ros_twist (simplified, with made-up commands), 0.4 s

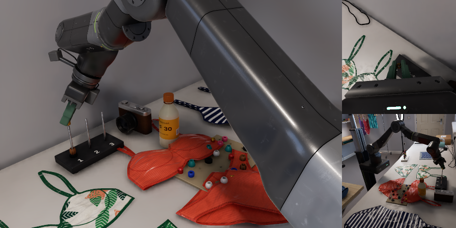R 837 24 143, 33 38 -87, 76 -65 0, 13. Base. Camera 77 274 526, 70 -55 -45, -62 -78 -1

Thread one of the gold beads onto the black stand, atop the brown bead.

twist: {linear: {x: 0.000, y: 0.000, z: -0.040}, angular: {x: 0.00, y: 0.00, z: 0.00}}
gripper: {position: 0.000}
cmd_vel: {linear: {x: 0.000, y: 0.000}, angular: {z: 0.000}}
